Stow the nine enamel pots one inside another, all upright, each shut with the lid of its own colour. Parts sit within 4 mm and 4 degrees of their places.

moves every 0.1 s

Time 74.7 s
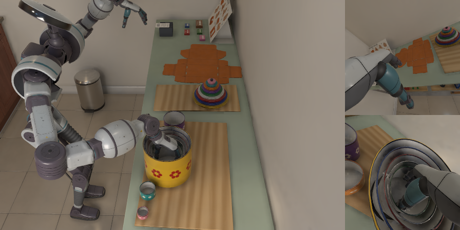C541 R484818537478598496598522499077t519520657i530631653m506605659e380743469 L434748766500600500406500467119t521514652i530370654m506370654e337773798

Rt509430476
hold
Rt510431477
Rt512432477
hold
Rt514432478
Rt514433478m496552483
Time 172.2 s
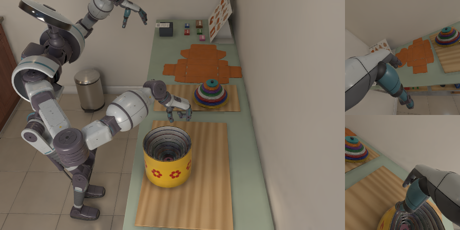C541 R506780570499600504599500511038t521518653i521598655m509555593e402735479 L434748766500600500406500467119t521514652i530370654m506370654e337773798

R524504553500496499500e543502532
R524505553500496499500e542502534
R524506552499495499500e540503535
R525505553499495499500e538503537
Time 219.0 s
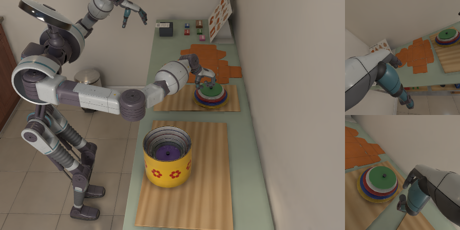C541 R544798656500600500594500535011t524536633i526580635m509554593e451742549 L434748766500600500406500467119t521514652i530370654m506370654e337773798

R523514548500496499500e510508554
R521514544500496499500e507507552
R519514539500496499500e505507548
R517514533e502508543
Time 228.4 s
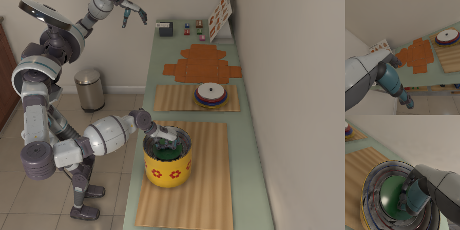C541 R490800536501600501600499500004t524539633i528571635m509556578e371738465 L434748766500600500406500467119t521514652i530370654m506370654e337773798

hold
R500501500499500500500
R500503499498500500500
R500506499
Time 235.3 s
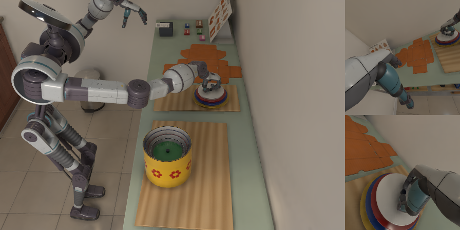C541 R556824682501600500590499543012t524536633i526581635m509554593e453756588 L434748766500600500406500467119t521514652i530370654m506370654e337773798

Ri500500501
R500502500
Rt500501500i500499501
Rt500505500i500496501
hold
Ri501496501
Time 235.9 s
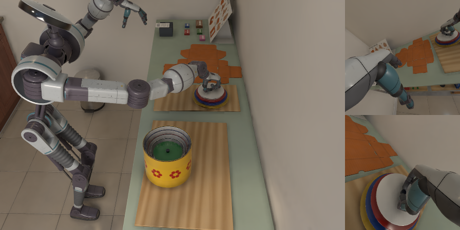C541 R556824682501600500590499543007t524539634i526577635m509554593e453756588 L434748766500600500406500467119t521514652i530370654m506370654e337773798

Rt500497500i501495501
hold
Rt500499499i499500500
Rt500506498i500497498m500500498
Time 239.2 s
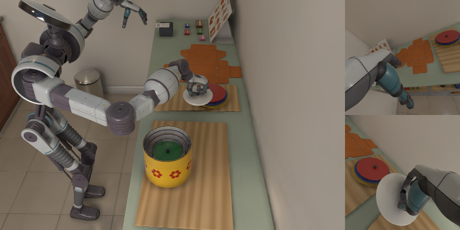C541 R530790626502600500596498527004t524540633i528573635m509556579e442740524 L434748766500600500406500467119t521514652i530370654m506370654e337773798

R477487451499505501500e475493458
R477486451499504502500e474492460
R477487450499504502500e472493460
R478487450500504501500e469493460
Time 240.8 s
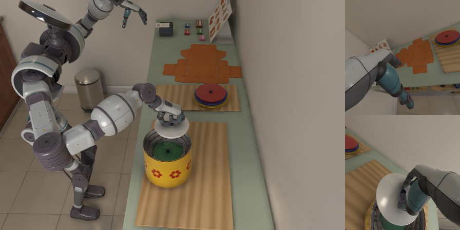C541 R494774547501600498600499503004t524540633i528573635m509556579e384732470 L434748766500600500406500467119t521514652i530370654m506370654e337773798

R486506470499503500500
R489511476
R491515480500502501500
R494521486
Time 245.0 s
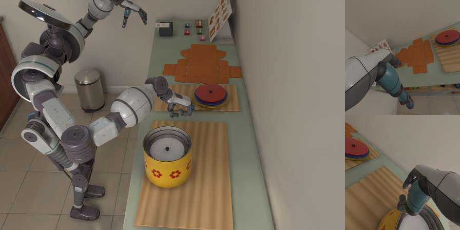C541 R508782576501600498599499512011t524536634i526580635m509554593e408735484 L434748766500600500406500467119t521514652i530370654m506370654e337773798

R524515552501496500500e540508533
R524513553501496500500e539507536
R524514552501495500500e536507536
R524515552500495499500e535508538
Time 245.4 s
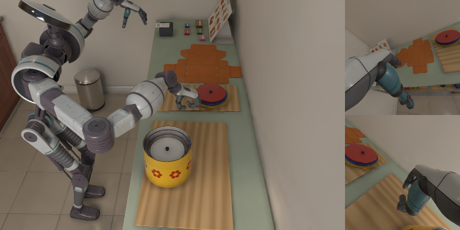C541 R518788597500600499598500519011t524536634i526580635m509554593e424738499 L434748766500600500406500467119t521514652i530370654m506370654e337773798

R524514551500496499500e533508540
R524513552501496499500e531508542
R524512552501495499500e528508542
R524514552501495499500e527509545
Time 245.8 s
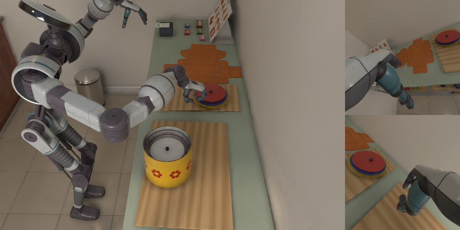C541 R528794619500600499597500525011t524536634i526580635m509554593e437741516 L434748766500600500406500467119t521514652i530370654m506370654e337773798

R524514552500496499500e525509546
R524514552500496499500e523508548
R524515552501495499500e521508549
R525513551501495499500
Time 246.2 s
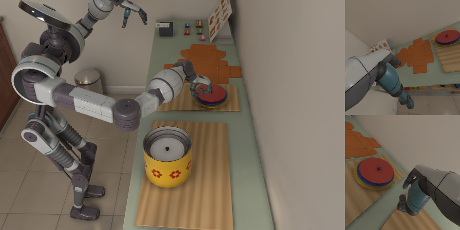C541 R536799638500600499595500530011t524536634i526580635m509554593e447744537 L434748766500600500406500467119t521514652i530370654m506370654e337773798

R524514551501496499500
R524515551500496499500
R524516550500496499500e511507555
R522516546501496499500e508506553
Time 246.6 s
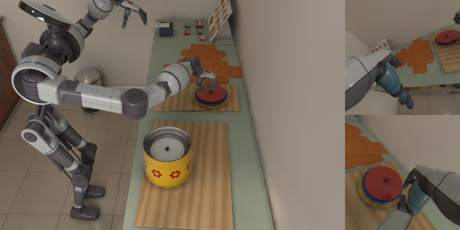C541 R547805662499600499593501537011t524536634i526580635m509554593e453747560 L434748766500600500406500467119t521514652i530370654m506370654e337773798

R520516541501497498500e505507549
R518516535501497498500
R515518530
R512517524500498499500
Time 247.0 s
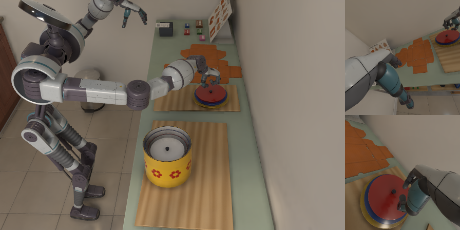C541 R554812678499600500591500541011t524536634i526580635m509554593e454751580 L434748766500600500406500467119t521514652i530370654m506370654e337773798

R510517519500498499500
R508517512
R505517507
R502511502
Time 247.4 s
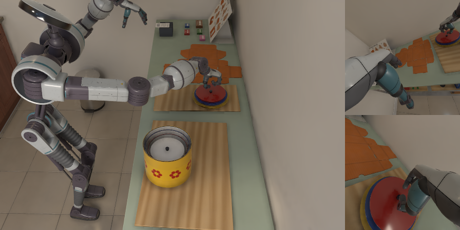C541 R557818684499600500590501543011t524536634i526580635m509554593e453754591 L434748766500600500406500467119t521514652i530370654m506370654e337773798

hold
hold
hold
hold
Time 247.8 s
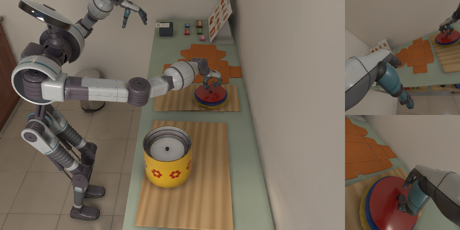C541 R557820684500600500590500543011t524536634i526580635m509554593e453755591 L434748766500600500406500467119t521514652i530370654m506370654e337773798

R499507498
R498513496
R497516495500499500500
R498513497e500504496
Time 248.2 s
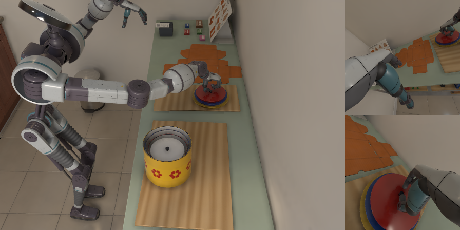C541 R556825682500600500590500543011t524536634i526580635m509554593e452757590 L434748766500600500406500467119t521514652i530370654m506370654e337773798

R499512499
R500509500
hold
R499502500
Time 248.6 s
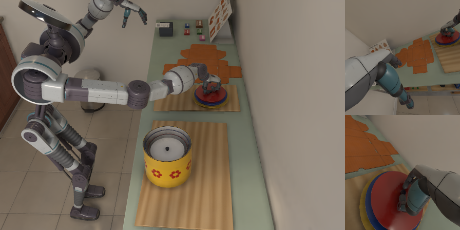C541 R556828682501600500590499543011t524536634i526580635m509554593e452758589 L434748766500600500406500467119t521514652i530370654m506370654e337773798

hold
hold
Rt500501500i500499501
Rt500505500i500496501
hold
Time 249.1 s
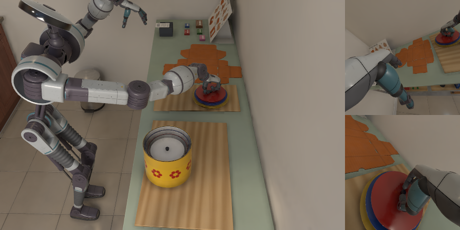C541 R556827682501600500590499544008t524538634i526578635m509554593e452758589 L434748766500600500406500467119t521514652i530370654m506370654e337773798

Rt500501500i500495500
Rt500498499i500495500
Ri500495500
Rt500502499i500499500
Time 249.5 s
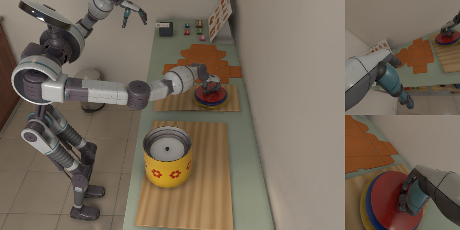C541 R556828682501600500590499544007t524536633i527573635m509554593e452758589 L434748766500600500406500467119t521514652i530370654m506370654e337773798

Rt501508497i501496498m500500497
Rt501513495i501493496m500499496
Rt502513495i502491495
Rt502513496i502490496m500500496
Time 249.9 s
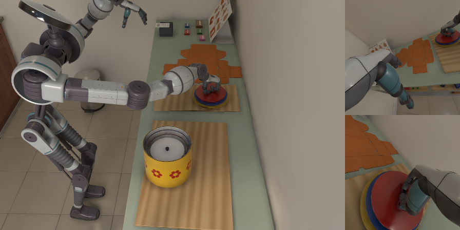C541 R556828682501600500590499543003t524540632i527573634m509553589e452759589 L434748766500600500406500467119t521514652i530370654m506370654e337773798

R501497501m500500496
R501492501m500500496
R500485500t501511495i502489495m500500496
R500480500
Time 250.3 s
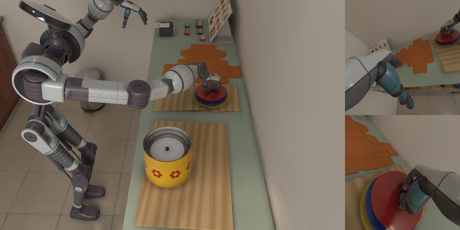C541 R556824682501600500590500544002t524540633i528573635m509554584e453757589 L434748766500600500406500467119t521514652i530370654m506370654e337773798

R500479499m500500496
R500483500
R500490500
Rm500501498
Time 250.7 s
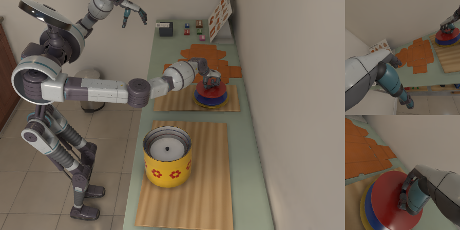C541 R556818682500600500590500544002t524540633i528573635m509553580e453754588 L434748766500600500406500467119t521514652i530370654m506370654e337773798

hold
hold
R499492497t502511495m500502499
R497484494500501500500
R493477486e503486476
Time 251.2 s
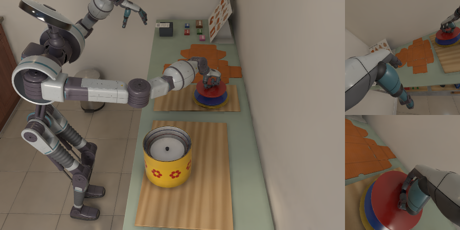C541 R556817682500600500590500543003t524540633i528573635m509555579e454753585 L434748766500600500406500467119t521514652i530370654m506370654e337773798

R489476478500502500500e502485466
R485475467500503500500e500486454
R482476460500503501500e498488448
R479479455500504501500e495490445
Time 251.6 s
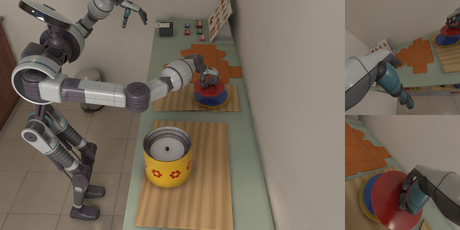C541 R551807672502600500592499540004t524540633i528573635m509556578e454747568 L434748766500600500406500467119t521514652i530370654m506370654e337773798

R479480453500504501500e492490445
R478481453500504501500e489490447
R478484452500504502500e487492449
R477485452500504502500e485492450
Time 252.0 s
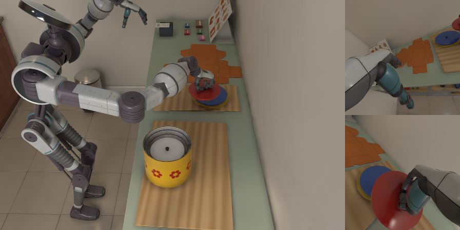C541 R543799652502600500594498535004t524540633i528573635m509556578e450744546 L434748766500600500406500467119t521514652i530370654m506370654e337773798

R478485451500504502500e483492452
R478485451500504501500e481492453
R478484451500504501500e480491455
R477486452499504501500e478492457
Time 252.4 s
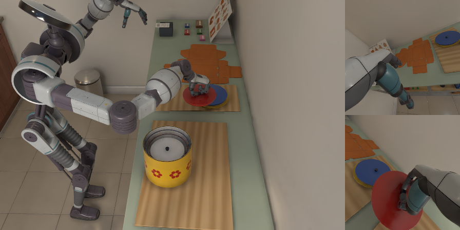C541 R534793633502600501596498529004t524540633i528573635m509556578e442741525 L434748766500600500406500467119t521514652i530370654m506370654e337773798

R477486452499504502500e476492458
R478485452500504501500e474492459
R478486451500504501500e473493460
R478485451500504501500e471492462
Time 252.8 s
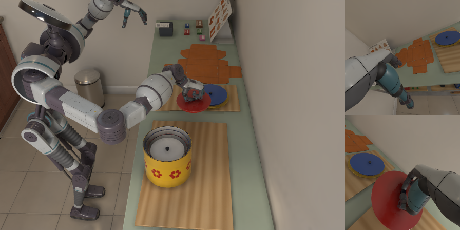C541 R523787610502600500597498523004t524540633i528573635m509556578e432738508 L434748766500600500406500467119t521514652i530370654m506370654e337773798

R478485451500505502500e470492464
R478485451500505501500e468492465
R477486452499504501500e467493466
R477485452499504501500t503511495i501489494e465493467
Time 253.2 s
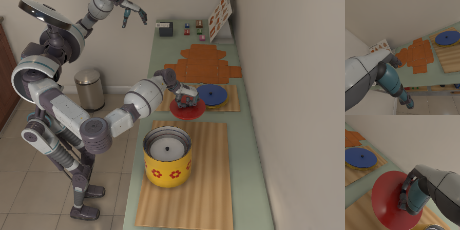C541 R514781590501600500599499517004t524540633i528573635m509556578e419735493 L434748766500600500406500467119t521514652i530370654m506370654e337773798

R478484452500504501500e464492469
R478485451500504501500e462493470
R478486451500504501500e461494472
R478487451500504501500e460495474
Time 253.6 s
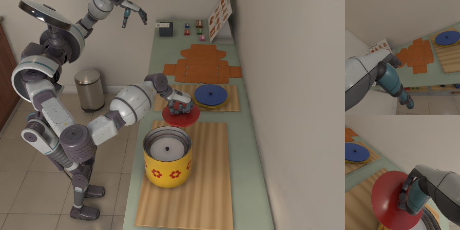C541 R506776573501600500599499512004t525540633i527573635m509556578e403733480 L434748766500600500406500467119t521514652i530370654m506370654e337773798

R478489451500505501500e460495476
R478493454500504501500e460497478
R480495457500504501500e462498481
R483497462500503501500
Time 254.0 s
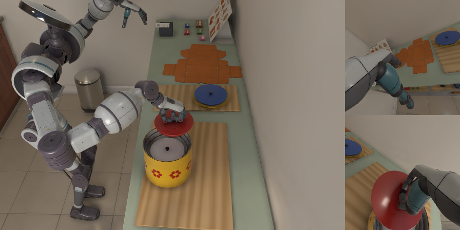C541 R498773554500600500600500506004t525540633i527573635m509556578e386731471 L434748766500600500406500467119t521514652i530370654m506370654e337773798

R484504466499503501500
R487509471499503500500
R489512476
R491517482500501501500
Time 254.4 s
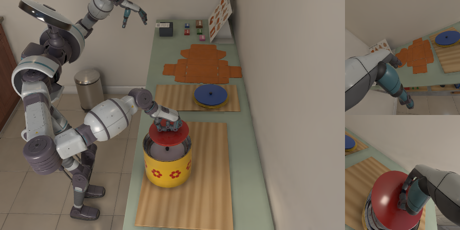C541 R491775539500600500600500501004t525540633i527573635m509556578e375733466 L434748766500600500406500467119t521514652i530370654m506370654e337773798

R494522487500501501500
R497528492
R499532497500501500500
R499528500e497504499
